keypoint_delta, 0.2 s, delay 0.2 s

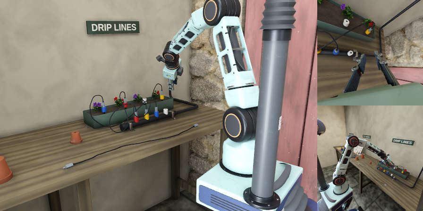R 72 270 1377, 6 68 73, 43 -68 59, 32. Base. Camera 471, -1 27 96, 100 2 0

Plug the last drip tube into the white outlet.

R499506450553503490512498500 B500500500
